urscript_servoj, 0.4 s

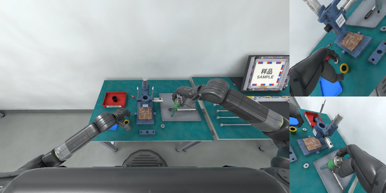R joints 38 60 -43 131 53 -70 28, 385 -196 978, 0 0 -100, 86 51 0, 29, tips 15 25 124, 23 69 126, 6 68 126, -10 43 56, -22 42 50. L joints 8 38 -42 127 12 -72 36, 339 128 834, 1 0 -100, -94 33 -1, 50, tips 15 -14 124, 24 -79 125, 6 -80 126, -10 -40 66, -21 -39 59. Torso joints 359. Base. Head 0 52. Camera 68 -1 1444, 61 0 -79, 0 -100 0
servoj([0.6572, 1.0529, -0.7590, 2.2794, 0.9335, -1.2286, 0.4957]) # right
rq_move(179) # right
set_thumb([0.015, 0.025, 0.124]) # right
set_index([0.023, 0.069, 0.126]) # right
set_middle([0.006, 0.068, 0.126]) # right
set_ring([-0.010, 0.043, 0.056]) # right
set_little([-0.022, 0.042, 0.050]) # right
servoj([0.1375, 0.6698, -0.7367, 2.2175, 0.2173, -1.2495, 0.6314]) # left
rq_move(121) # left
set_thumb([0.015, -0.014, 0.124]) # left
set_index([0.024, -0.079, 0.125]) # left
set_middle([0.006, -0.080, 0.126]) # left
set_ring([-0.010, -0.040, 0.066]) # left
set_little([-0.021, -0.039, 0.059]) # left
set_torso([0.359])
set_base([0.000, 0.000, 0.0000])
set_head([-0.0013, 0.9085])

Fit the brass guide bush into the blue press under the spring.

servoj([0.6616, 1.0532, -0.7566, 2.2818, 0.9380, -1.2332, 0.4968]) # right
rq_move(218) # right
set_thumb([0.017, 0.055, 0.113]) # right
set_index([0.021, 0.051, 0.120]) # right
set_middle([0.006, 0.053, 0.120]) # right
set_ring([-0.010, 0.044, 0.055]) # right
set_little([-0.021, 0.042, 0.050]) # right
servoj([0.1330, 0.6699, -0.7382, 2.2056, 0.2162, -1.2361, 0.6286]) # left
set_thumb([0.014, -0.014, 0.124]) # left
set_index([0.023, -0.079, 0.125]) # left
set_little([-0.021, -0.039, 0.060]) # left
set_base([0.000, 0.000, 0.0001])
